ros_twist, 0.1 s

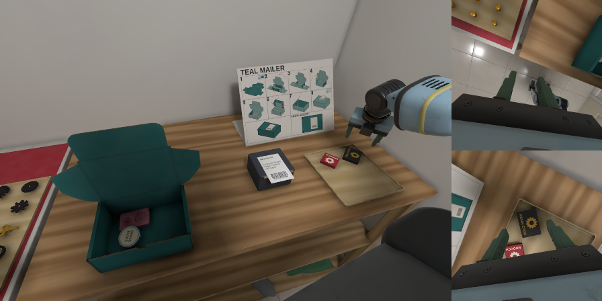R 505 -709 898, 17 -32 -93, -87 -50 1, 74. L 419 322 934, 15 0 -99, 0 -100 0, 41. Base. Head -24 42. Camera 170 -34 1361, 68 -30 -67, -41 -91 0

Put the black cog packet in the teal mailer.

right_twist: {linear: {x: 0.010, y: -0.028, z: -0.190}, angular: {x: 0.00, y: 0.00, z: 0.09}}
right_gripper: {position: 0.071}
left_twist: {linear: {x: 0.000, y: 0.000, z: 0.000}, angular: {x: 0.00, y: 0.00, z: 0.00}}
left_gripper: {position: 0.041}
cmd_vel: {linear: {x: 0.000, y: 0.000}, angular: {z: 0.00}}
head: {pan: 0.00, tilt: 0.00}
